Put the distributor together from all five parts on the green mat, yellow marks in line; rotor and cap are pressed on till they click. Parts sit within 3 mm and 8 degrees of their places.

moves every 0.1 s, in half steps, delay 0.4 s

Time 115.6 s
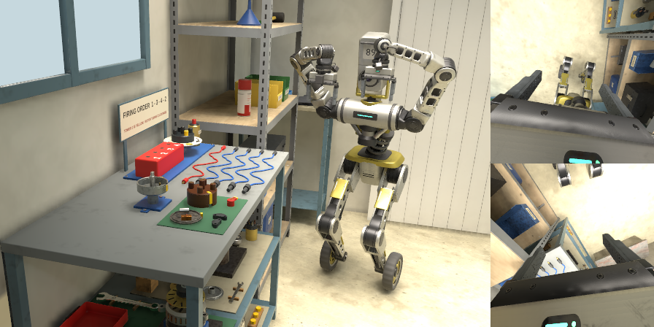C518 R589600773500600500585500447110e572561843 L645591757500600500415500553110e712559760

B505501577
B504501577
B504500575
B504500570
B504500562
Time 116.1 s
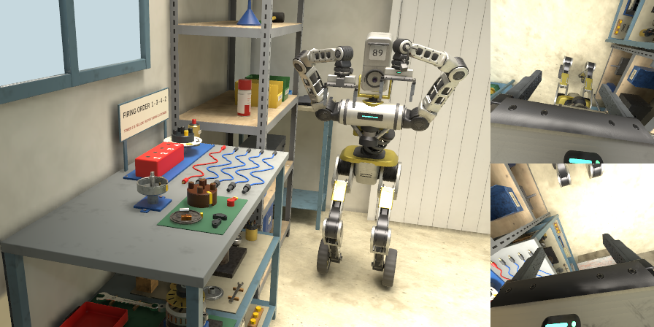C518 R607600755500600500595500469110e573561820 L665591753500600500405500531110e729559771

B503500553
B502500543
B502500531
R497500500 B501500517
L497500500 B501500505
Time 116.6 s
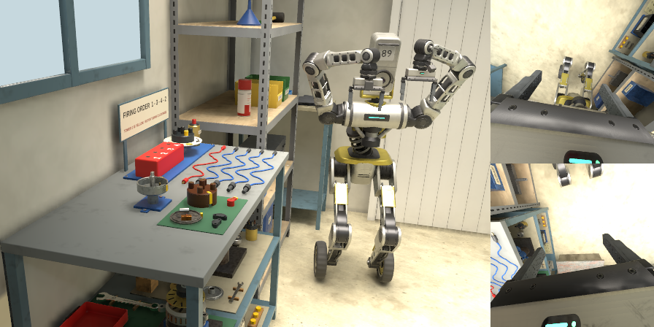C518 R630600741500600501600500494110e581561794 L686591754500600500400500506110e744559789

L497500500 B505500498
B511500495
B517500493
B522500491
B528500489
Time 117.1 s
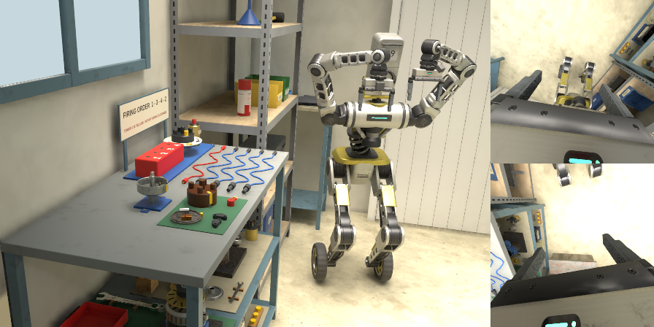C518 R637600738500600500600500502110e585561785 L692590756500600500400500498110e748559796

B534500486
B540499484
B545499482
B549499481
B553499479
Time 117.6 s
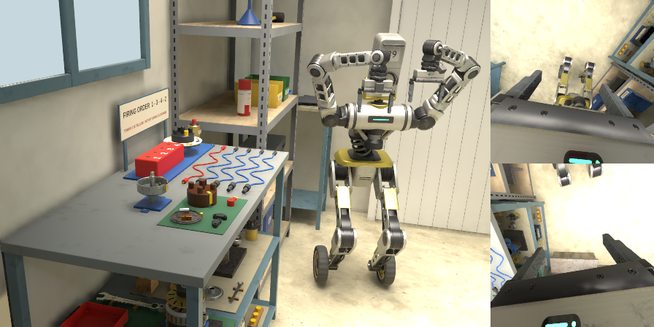C518 R634600728500600500600500499110e584561778 L690591744500600500400500502110e747559784

B557499477
L499500499 B561499475
B565499474
B567498473
B570498472
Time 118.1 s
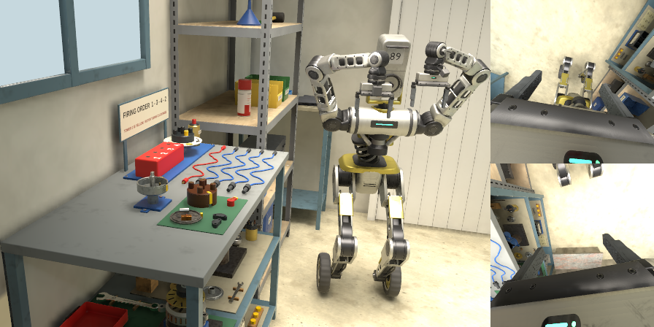C518 R626600705500600500600500492110e580561759 L683591716500600500400500509110e743559754

R499500501 B572498471
B574498471
B574498471
B575498470
B575498470
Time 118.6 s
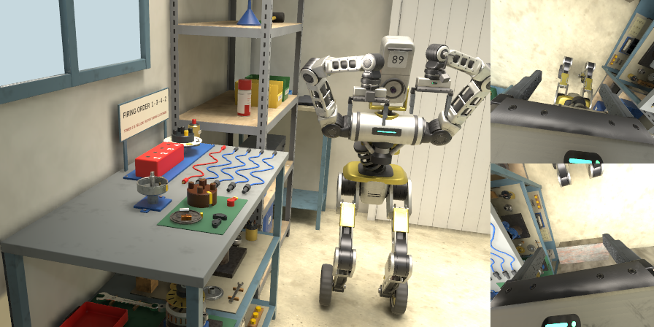C518 R612600674500600500598500482110e572561733 L670590679500600500402500519110e733559712

B575498470
B574498470
B573498471
B571498472
B569498472
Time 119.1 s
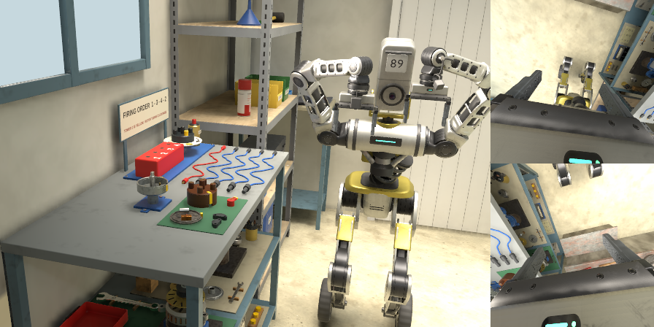C518 R593600640500600500596500471110e559561704 L651591639500600500404500529110e718559665

B566498473
B563499475
B559499476
B556499478
B551499480
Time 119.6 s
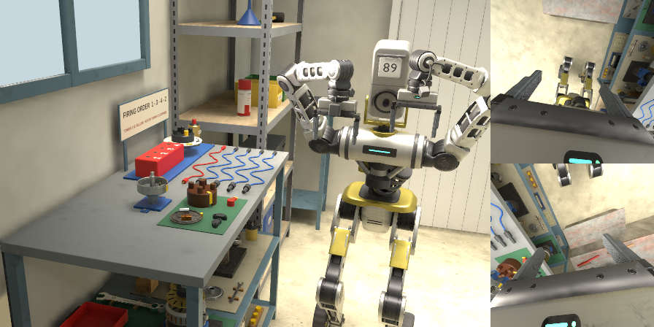C518 R571600611500600500592500461110e544561678 L628591604500600500408500539110e698559622

B547499481
B542499483
B537499485
B531500488
B525500490
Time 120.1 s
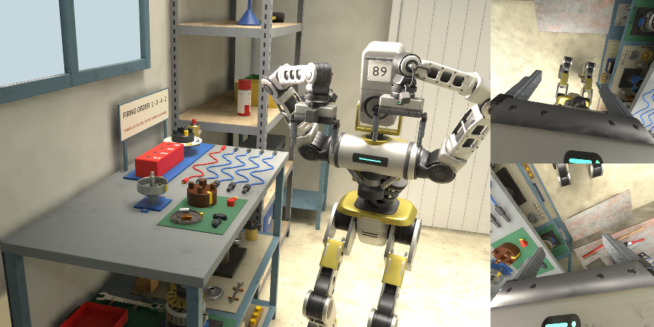C518 R552600589500600500588500453110e530561657 L609591577500600500412500547110e678559589

B520500492
B514500494
B508500497
hold
hold
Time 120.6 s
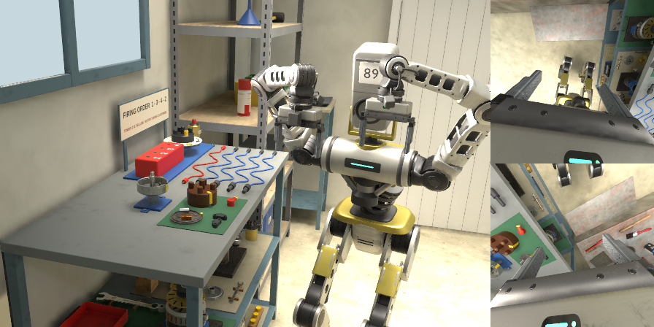C518 R540600577500600500586500449110e521561646 L596591563500600500414500551110e665559569

hold
hold
hold
R500494500 L500494500
R500484500e500484500 L500484500e500484500
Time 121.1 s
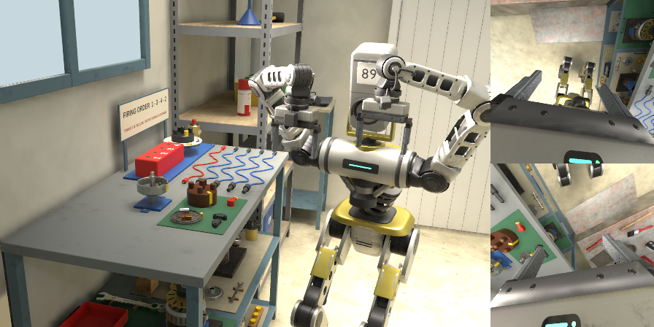C518 R538600576500600500586500448110e519561643 L594591561500600500414500552110e662559565

R500472500e500470500 L500472500e500470500
R500460500e500460500 L500460500e500460500
R500452500e501458499 L500452500e499458501
R500448500e501456499 L500448500e496456501
R500454500e501458499 L500454500e499456501
R500458500e500458500 L500458500e500458500
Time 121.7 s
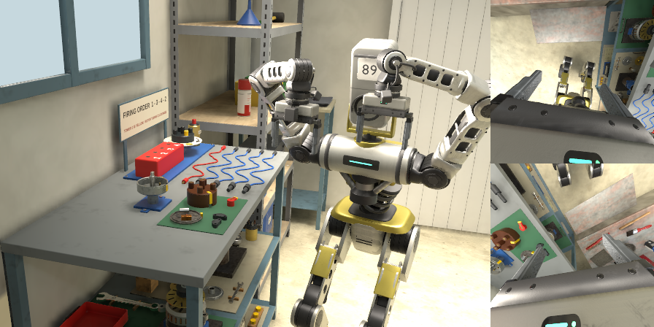C518 R538596576500600500586500448110e519558643 L594586561500600500414500552110e662556566

R500460500e500458500 L500458500e500458500
R500462500e499458501 L500462500e501458499
R500458500e500458500 L500458500e500458500
R500458500e500458500 L500460500e500458500
R500456500e500458500 L499458501e500458500
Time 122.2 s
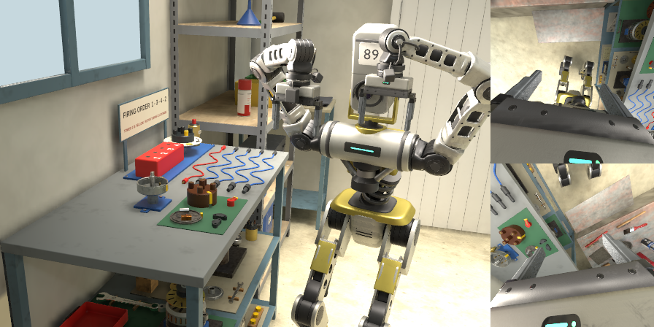C518 R538583576500600500586500448110e519546643 L594573561500600500414500552110e662544566

R500460500e500458500 L500460500e500458500
R500460500e500458500 L500458500e500458500
R500460500e500458500 L500460500e500458500
R500458500e500458500 L500460500e501458499
R500462500e499458501 L500464500e501460499
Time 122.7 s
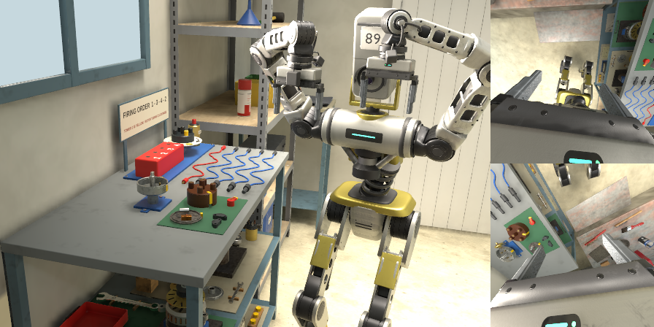C518 R538571576500600500586500448110e519535643 L594562561500600500414500552110e662533566

R500472500e496460501 L500472500e503462497
R500486500e496476501 L500484500e503476497
R500496500
hold
hold
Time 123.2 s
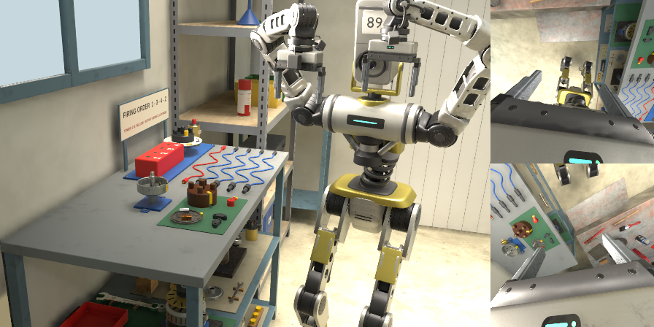C518 R538561576500600500586500448110e519524643 L594552561500600500414500552110e662522566

hold
L500498500
R489510500500502500460
R472530502500508500460
R449552504500528500460
R433568505500554500484e456528517
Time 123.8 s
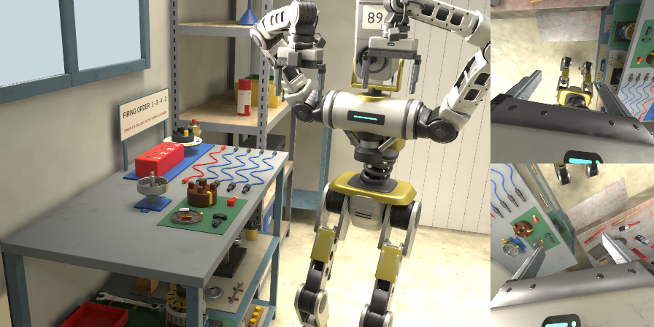C518 R538560576500600500586500448110e519521643 L594551561500600500414500552110e662519565

R428574505500576500500e449538515
R432570503500586500500e450542511
R438564504500590500500e459538511
R442562505500592500500e461538511
R442562505500592500500e460544510
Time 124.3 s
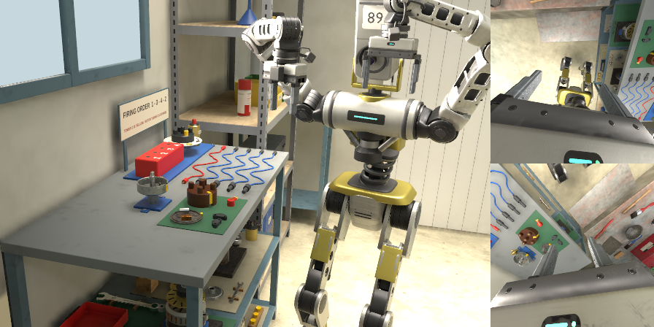C518 R527572577500600500568500427058e513525646 L594551561500600500414500552110e662519565

R443562504499592501500e463542507
R445564502499592501500e466544507
R448566502500592500500e466550505
R449570504500592500500e472544505
R452572504500592500500e476542503
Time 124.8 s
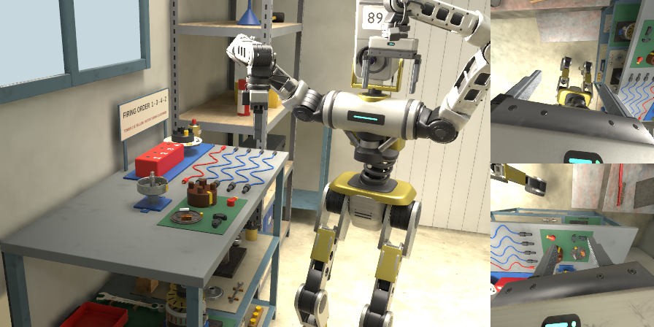C518 R510590578501600500492500400058e501536649 L594551561500600500414500552110e662519565

R456572503500592500500e477544505
R459574503500592500500e477548502
R463578502499590501500
R469586502499586501500e483544499
R474590502500574500500e485546495
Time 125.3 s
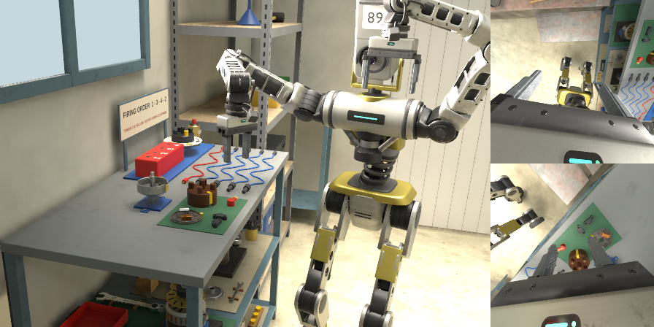C518 R497608579500600500420501440058e493548650 L594551561500600500414500552110e662519565

R479590501500560500500
R484578501500542500500
R493560501500522500500e493534496
R497538500499510501500e493532498
R497520500e496518501
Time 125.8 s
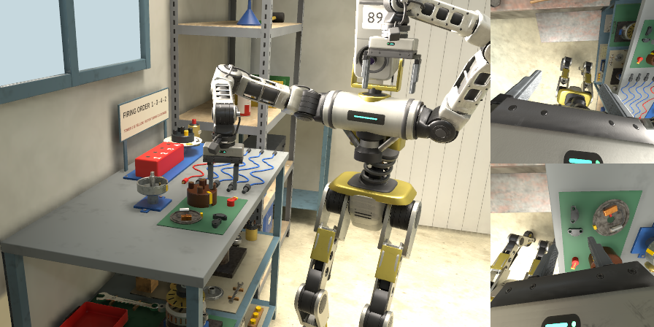C518 R488630579500600500401500512058e488560650 L594551561500600500414500552110e662519565

R500508500e499506499
Re500500500
hold
hold
hold
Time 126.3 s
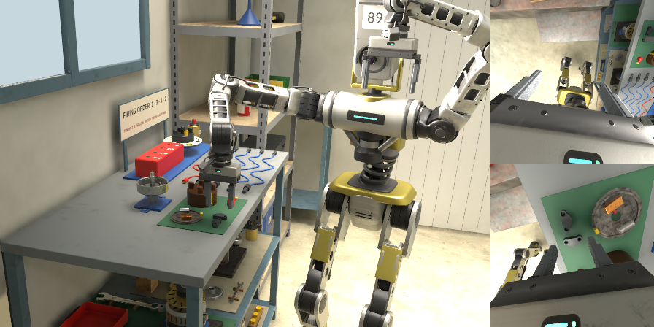C518 R487642579500600500404500527058e486567649 L594551561500600500414500552110e662519565

hold
R500522500
R499544501
R499548501
R500536500
R501520501
hold
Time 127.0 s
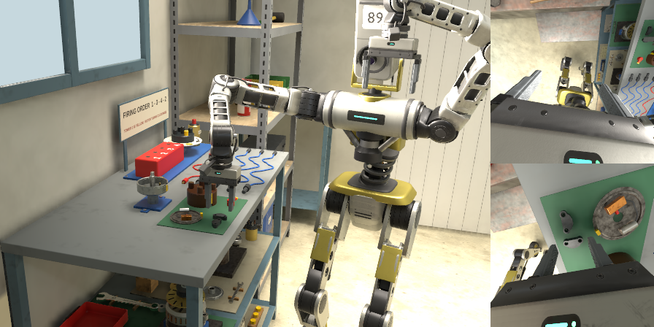C518 R487646579500600500404500527058e486568648 L594551561500600500414500552110e662519565

hold
R500500500500500500477
hold
hold
hold
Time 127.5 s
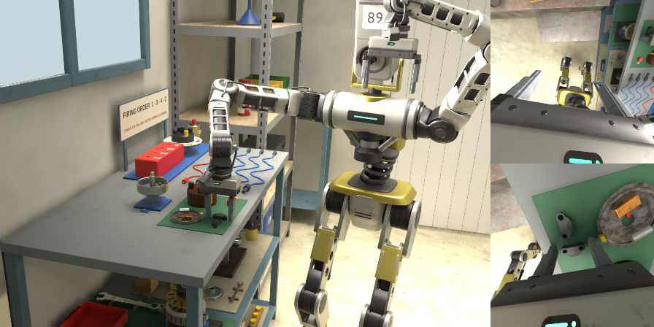C518 R487652579500600500404500527058e486571647 L594551561500600500414500552110e662519565

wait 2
R494482503
R484462509
R457446524
R431440540501500499500
R412436552
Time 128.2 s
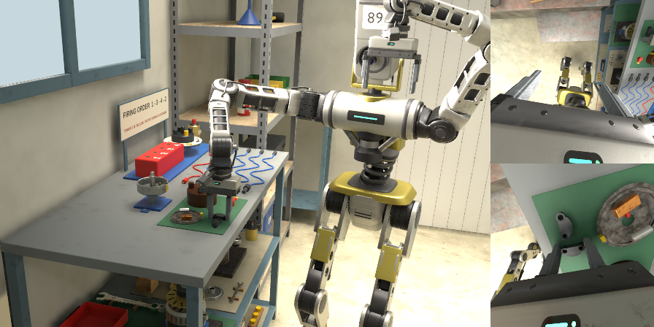C518 R487652580500600500404500527043e486571647 L594551561500600500414500552110e662519565

R405436556e500484550
R399438559
R399438559
R398444560
R399452559
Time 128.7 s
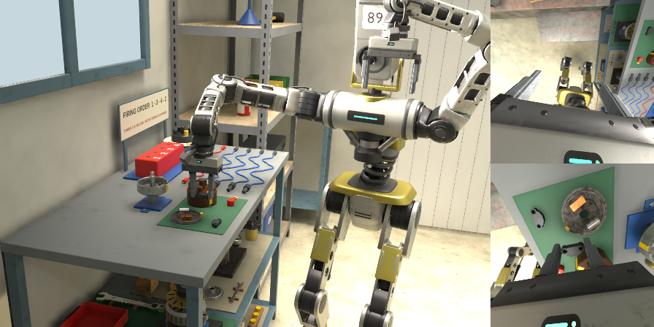C518 R471637589501600500404501527043e485569657 L594551561500600500414500552110e662519565

R411472551
R431498540
R452524525
R470538515
R484542507
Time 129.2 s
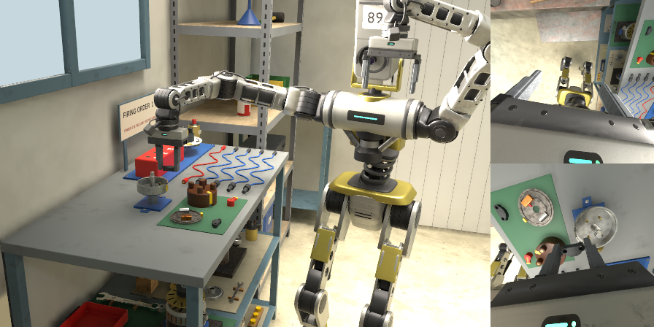C518 R444622605501600500404501527043e485567664 L594551561500600500414500552110e662519565

R494538503
R499524501
R500512500
R500504500
hold
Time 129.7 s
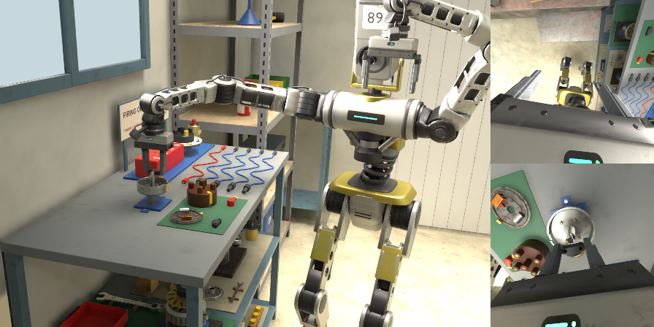C518 R434630610500600500404500527043e484570662 L594551561500600500414500552110e662519565

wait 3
R500510500
R500520500
R500522500
R500520500
R500518500
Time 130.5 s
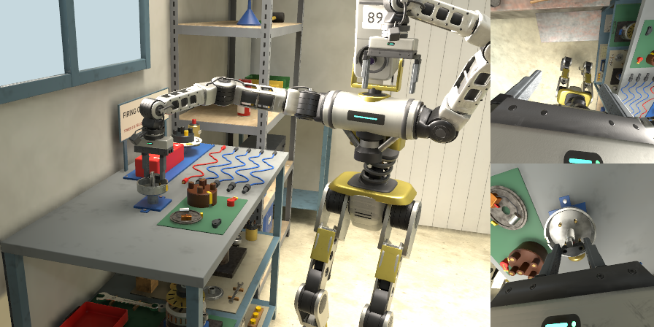C518 R434632610500600500404500527043e484571662 L594551561500600500414500552110e662519565

R500516500
R500508500
R500502500
hold
hold
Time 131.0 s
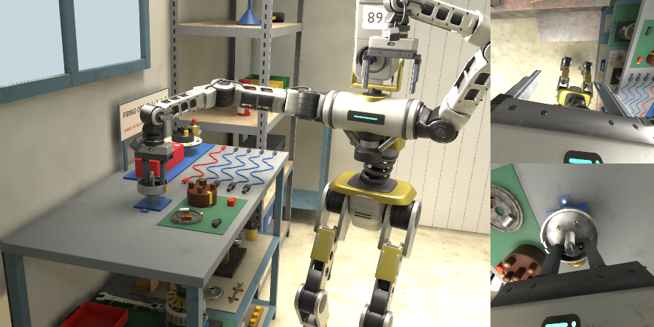C518 R434638610500600500404500527043e484573661 L594551561500600500414500552110e662519565

R500500500500502500510
R500500500500502500506
R500500500500500500500
hold
R500488500
R500462500e504482504
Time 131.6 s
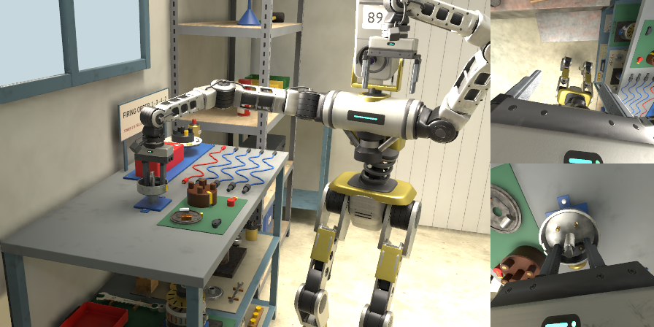C518 R434639610500600500404500528052e484574661 L594551561500600500414500552110e662519565

R504440496500504500500e504472502
R513430491500508500500
R528436480500520500509
R545450466500536500500
R560474452500554500500
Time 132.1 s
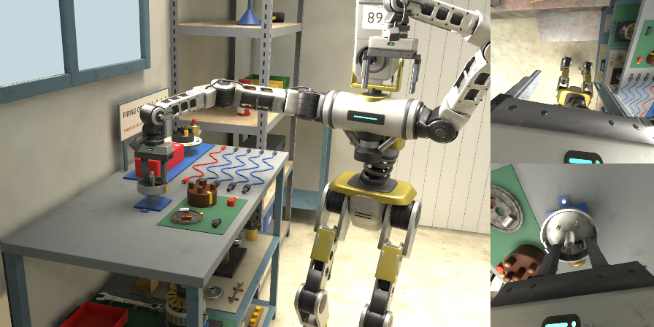C518 R434635610500600500404500528049e484572662 L594551561500600500414500552110e662519565

R574496442500570500500
R583514436500582500500
R586526434499586499500e504486472
R584534435499588499500
R584538435499588499500
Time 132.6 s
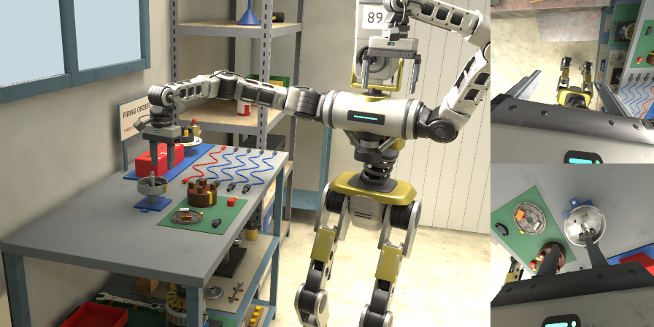C518 R443621603500600500414500551049e485566662 L594551561500600500414500552110e662519565

R583544436500586500500
R581544438500582500500e506510448
R574544442499570499500e507512449
R565542447499552499500e509514451
R552536459500534500500e510508458
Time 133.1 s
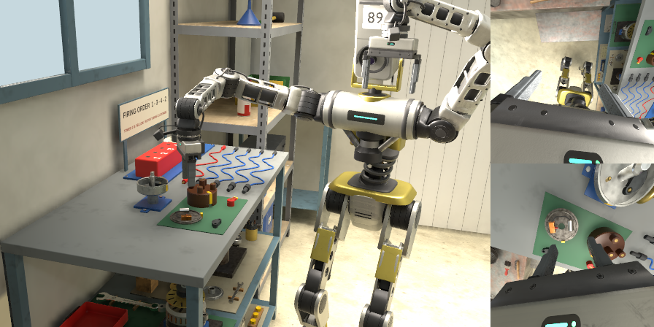C518 R466628586500600500474500597058e486563654 L594551561500600500414500552110e662519565

R535530473500520500500
R520522484499510499500
R510514493
hold
hold
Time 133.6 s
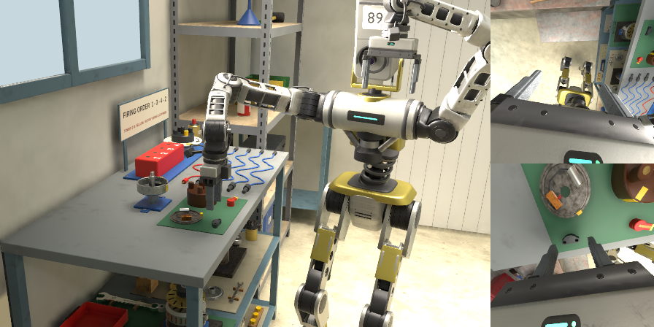C518 R484639571500600500529500596058e488566641 L594551561500600500414500552110e662519565

R500500500
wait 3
R500522500
R500544500
R500548500501500501500
R500536500
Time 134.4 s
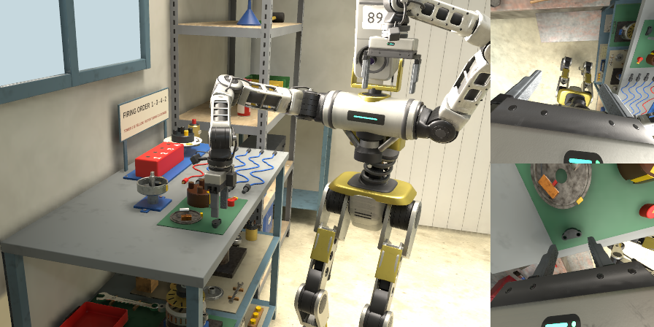C518 R487643569501600500533500594058e489567638 L594551561500600500414500552110e662519565

R500520500
hold
hold
R501500499500500500477
hold
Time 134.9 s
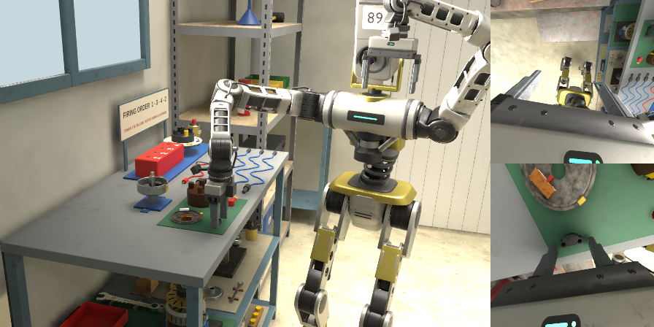C518 R487651569500600501533499594058e489570636 L594551561500600500414500552110e662519565

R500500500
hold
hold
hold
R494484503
